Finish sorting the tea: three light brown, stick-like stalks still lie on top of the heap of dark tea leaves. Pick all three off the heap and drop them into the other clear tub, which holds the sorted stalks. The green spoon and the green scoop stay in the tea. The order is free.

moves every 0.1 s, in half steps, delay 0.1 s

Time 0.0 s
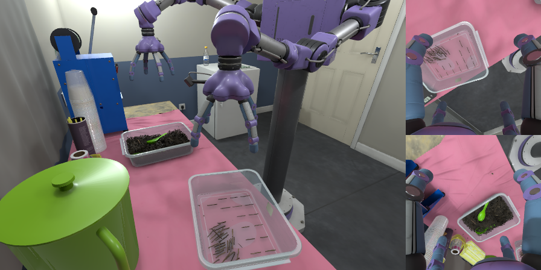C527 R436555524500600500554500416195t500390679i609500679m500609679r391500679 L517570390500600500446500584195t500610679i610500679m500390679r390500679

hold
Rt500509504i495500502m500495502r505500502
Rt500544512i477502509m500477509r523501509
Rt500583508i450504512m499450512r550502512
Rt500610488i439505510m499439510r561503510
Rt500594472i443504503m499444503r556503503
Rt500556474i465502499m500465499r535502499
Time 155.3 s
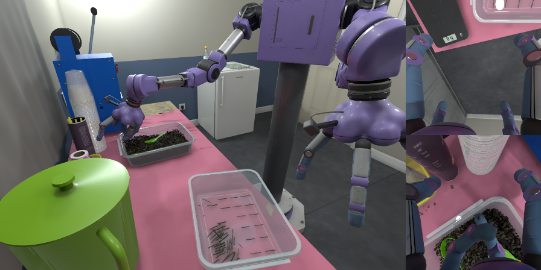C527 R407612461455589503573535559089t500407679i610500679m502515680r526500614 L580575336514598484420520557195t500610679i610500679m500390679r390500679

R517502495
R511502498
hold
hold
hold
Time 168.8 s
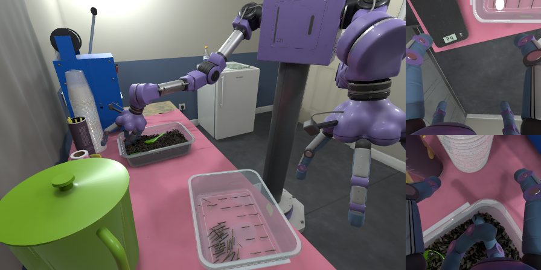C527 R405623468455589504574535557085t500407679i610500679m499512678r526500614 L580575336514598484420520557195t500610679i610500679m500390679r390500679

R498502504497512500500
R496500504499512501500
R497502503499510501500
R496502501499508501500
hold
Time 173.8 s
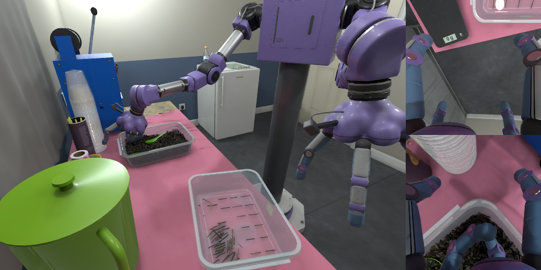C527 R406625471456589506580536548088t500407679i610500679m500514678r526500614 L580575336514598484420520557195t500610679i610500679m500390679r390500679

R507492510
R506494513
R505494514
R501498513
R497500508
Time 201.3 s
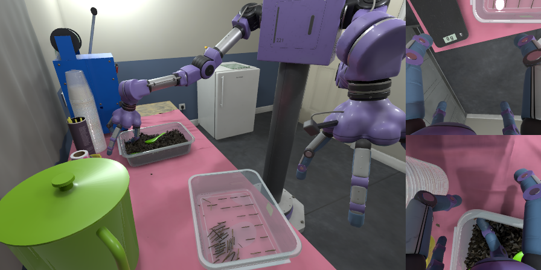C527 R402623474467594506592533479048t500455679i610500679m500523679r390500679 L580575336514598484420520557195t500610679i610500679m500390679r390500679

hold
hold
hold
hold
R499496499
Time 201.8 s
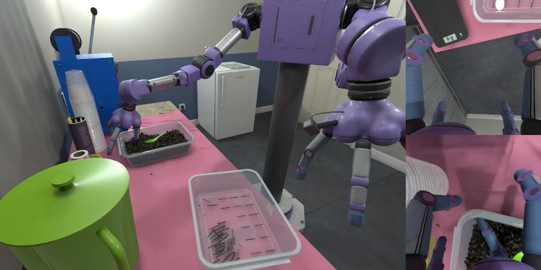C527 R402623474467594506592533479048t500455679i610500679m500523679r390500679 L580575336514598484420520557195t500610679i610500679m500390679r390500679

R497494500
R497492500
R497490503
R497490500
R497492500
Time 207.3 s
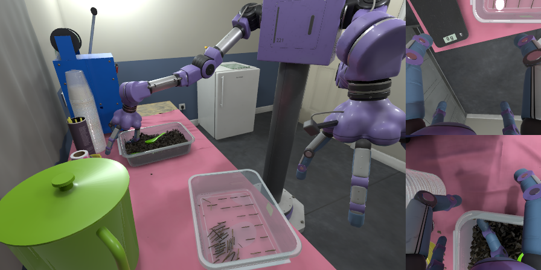C527 R402624476465593512588537469049t500455679i610500679m500524678r390500679 L580575336514598484420520557195t500610679i610500679m500390679r390500679

hold
Rm500499500
hold
hold
hold
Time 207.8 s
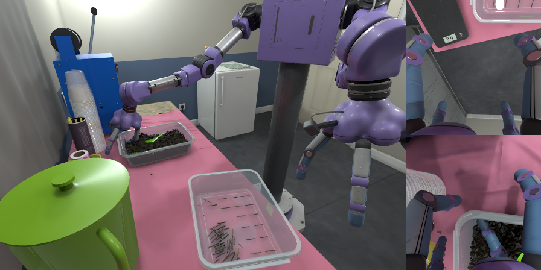C527 R402624476465593512588537469049t500455679i610500679m500524679r390500679 L580575336514598484420520557195t500610679i610500679m500390679r390500679

hold
hold
hold
hold
hold
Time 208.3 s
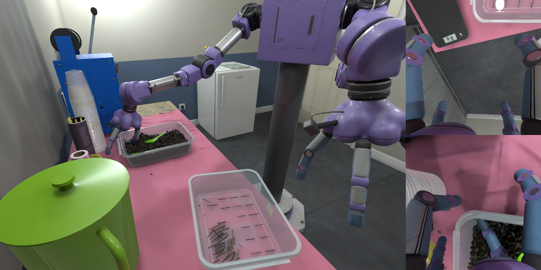C527 R402624476465593512588537469049t500455679i610500679m500523679r390500679 L580575336514598484420520557195t500610679i610500679m500390679r390500679

R499498501
R497494500
R497492500
R499492501
R499494501
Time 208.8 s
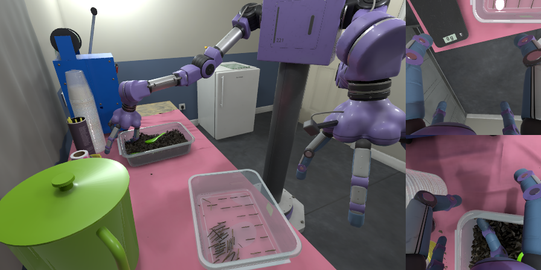C527 R401623476465593512588537469049t500455679i610500679m500524679r390500679 L580575336514598484420520557195t500610679i610500679m500390679r390500679

hold
hold
hold
hold
hold
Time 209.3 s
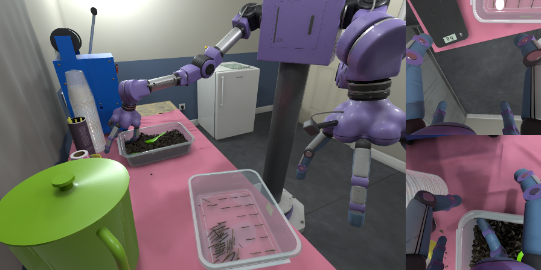C527 R401622476465593512588537469049t500455679i610500679m500524679r390500679 L580575336514598484420520557195t500610679i610500679m500390679r390500679

hold
hold
hold
hold
hold
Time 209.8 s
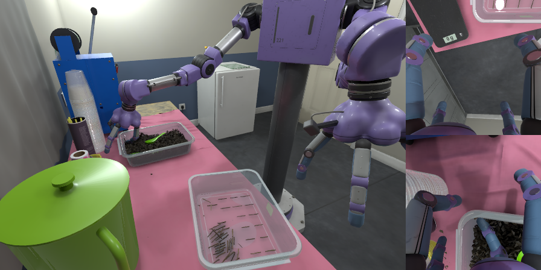C527 R401622476465593512588537469049t500455679i610500679m500524679r390500679 L580575336514598484420520557195t500610679i610500679m500390679r390500679

hold
hold
hold
hold
hold
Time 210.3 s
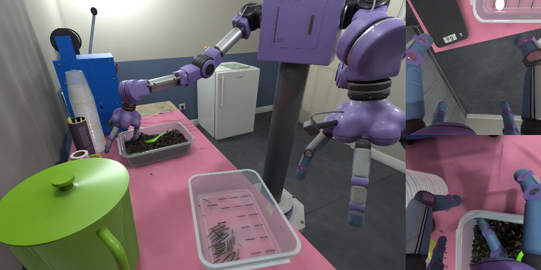C527 R401622476465593512588537469049t500455679i610500679m500524679r390500679 L580575336514598484420520557195t500610679i610500679m500390679r390500679

hold
hold
hold
hold
hold
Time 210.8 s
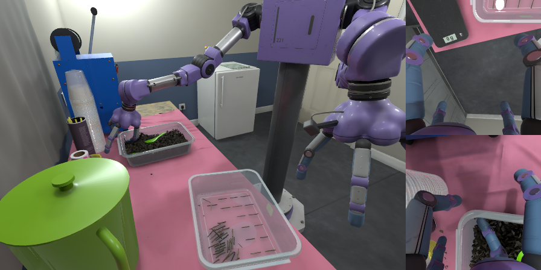C527 R401622476465593512588537469049t500455679i610500679m500524679r390500679 L580575336514598484420520557195t500610679i610500679m500390679r390500679

hold
hold
hold
hold
hold
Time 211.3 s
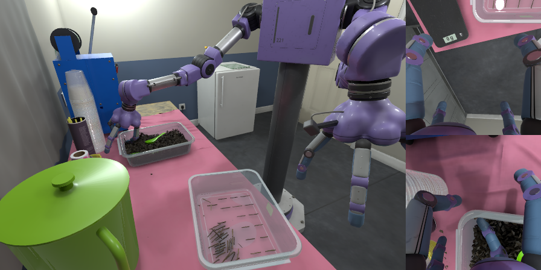C527 R401622476465593512588537469049t500455679i610500679m500524679r390500679 L580575336514598484420520557195t500610679i610500679m500390679r390500679

hold
hold
hold
hold
hold
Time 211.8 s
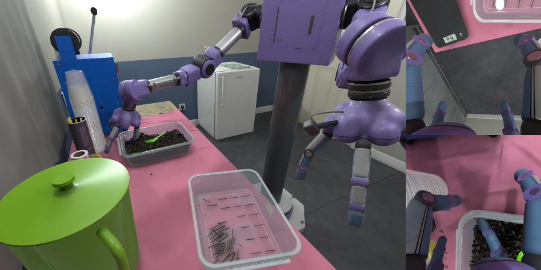C527 R401622476465593512588537469049t500455679i610500679m500524679r390500679 L580575336514598484420520557195t500610679i610500679m500390679r390500679

hold
hold
hold
hold
hold
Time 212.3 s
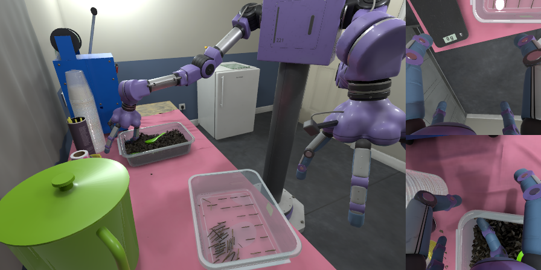C527 R401622476465593512588537469049t500455679i610500679m500524679r390500679 L580575336514598484420520557195t500610679i610500679m500390679r390500679

hold
hold
hold
hold
hold
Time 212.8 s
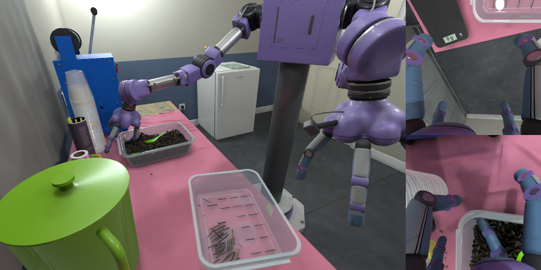C527 R401622476465593512588537469049t500455679i610500679m500524679r390500679 L580575336514598484420520557195t500610679i610500679m500390679r390500679

hold
hold
hold
hold
hold
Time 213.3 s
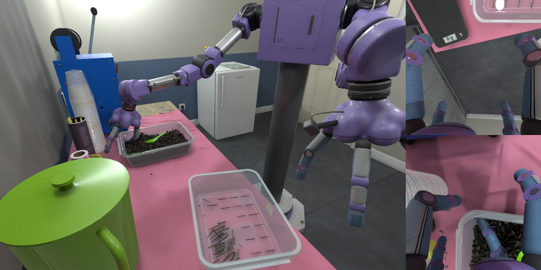C527 R401622476465593512588537469049t500455679i610500679m500524679r390500679 L580575336514598484420520557195t500610679i610500679m500390679r390500679

hold
hold
hold
hold
hold
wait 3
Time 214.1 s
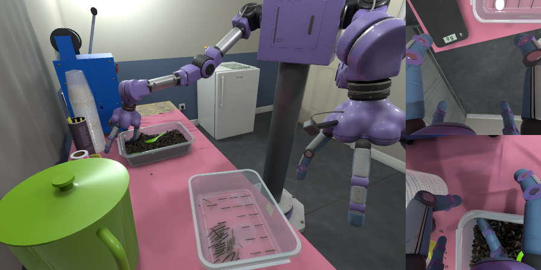C527 R401622476465593512588537469049t500455679i610500679m500524679r390500679 L580575336514598484420520557195t500610679i610500679m500390679r390500679

hold
hold
hold
hold
hold
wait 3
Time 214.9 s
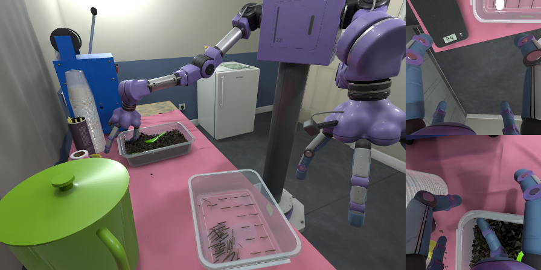C527 R401622476465593512588537469049t500455679i610500679m500524679r390500679 L580575336514598484420520557195t500610679i610500679m500390679r390500679

hold
hold
hold
hold
hold
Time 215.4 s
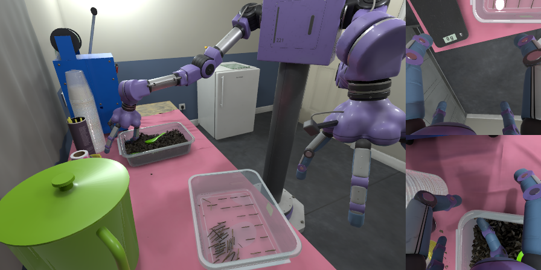C527 R401622476465593512588537469049t500455679i610500679m500524679r390500679 L580575336514598484420520557195t500610679i610500679m500390679r390500679

R499500501
hold
R499498501
R499496501
R499494501
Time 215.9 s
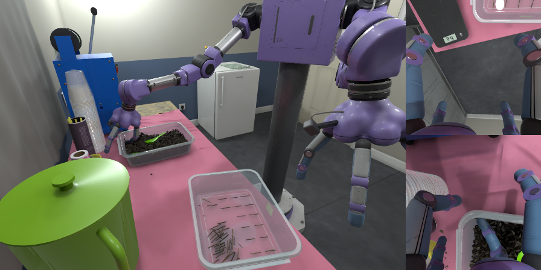C527 R401622476465593512588537469049t500455679i610500679m500524679r390500679 L580575336514598484420520557195t500610679i610500679m500390679r390500679

R499494501
R499494501
R497494500
R497494500
hold
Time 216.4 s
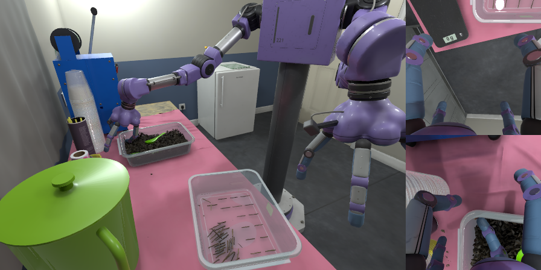C527 R401620476465593512588537469049t500455679i610500679m500524679r390500679 L580575336514598484420520557195t500610679i610500679m500390679r390500679

hold
hold
hold
hold
hold
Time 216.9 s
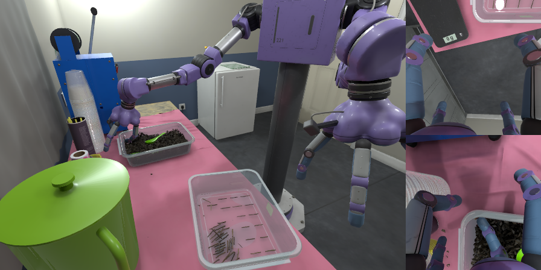C527 R401620476465593512588537469050t500455679i610500679m500524679r390500679 L580575336514598484420520557195t500610679i610500679m500390679r390500679

hold
hold
hold
R499498501
R500498503
